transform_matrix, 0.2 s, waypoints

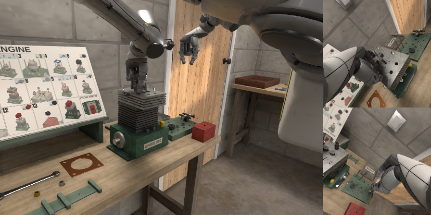R 592 -246 352, 0 0 -100, 100 -1 0, 11, tips 15 31 134, 17 70 135, 7 47 80, -11 44 71. L 610 15 255, 0 2 -100, -89 45 1, 7, tips 16 -34 133, 17 -67 135, 7 -49 68, -11 -47 60. Base. Camera 42 512 422, 64 -71 -29, -73 -68 6
right matrix: 0.007 1.000 0.001 0.592 1.000 -0.007 0.002 -0.246 0.002 0.001 -1.000 0.352; gripper: 0.011; thumb: 0.015 0.031 0.134; index: 0.017 0.070 0.135; middle: 0.007 0.047 0.080; ring: -0.011 0.044 0.071
left matrix: -0.452 -0.892 0.001 0.610 -0.892 0.452 0.017 0.015 -0.015 0.007 -1.000 0.255; gripper: 0.007; thumb: 0.016 -0.034 0.133; index: 0.017 -0.067 0.135; middle: 0.007 -0.049 0.068; ring: -0.011 -0.047 0.060
base: 0.000 0.000 0.000

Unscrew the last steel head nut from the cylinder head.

right matrix: 0.007 1.000 0.000 0.592 1.000 -0.007 0.000 -0.247 0.000 0.000 -1.000 0.352; gripper: 0.010; thumb: 0.015 0.032 0.134; ring: -0.011 0.044 0.070
left matrix: -0.818 -0.575 -0.002 0.610 -0.575 0.818 -0.002 0.015 0.003 -0.001 -1.000 0.255; gripper: 0.001; thumb: 0.017 -0.038 0.134; index: 0.017 -0.064 0.135; middle: 0.006 -0.047 0.081; ring: -0.011 -0.044 0.071
base: 0.000 0.000 -0.001
